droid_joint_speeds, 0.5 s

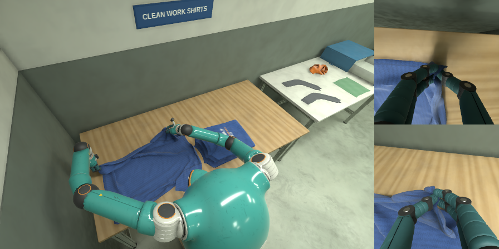R joints 57 25 -41 96 18 -74 134, 616 -29 118, 73 19 -66, 26 -97 0, 0, tips 0 -5 146, 12 2 147, -12 6 147. L joints 79 68 -78 57 -82 74 4, 564 477 79, 6 0 -100, 100 -1 6, 0, tips 0 7 146, 12 -4 148, -12 -5 147. Torso joints 476. Base. Camera -116 265 1099, 55 -34 -76, -48 -88 4

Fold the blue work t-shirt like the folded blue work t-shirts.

[0.24, -0.05, 0.03, -0.52, 0.25, 0.24, -0.26, 1.00, 0.000, 0.000, 0.000, 0.000, 0.000, 0.000, 0.000, 0.000, 0.000, 0.04, -0.14, 0.04, -0.28, -0.01, -0.06, -0.10, 1.00, 0.000, 0.000, 0.000, 0.000, 0.000, 0.000, 0.000, 0.000, 0.000, -0.001, 0.000, 0.000, 0.000]
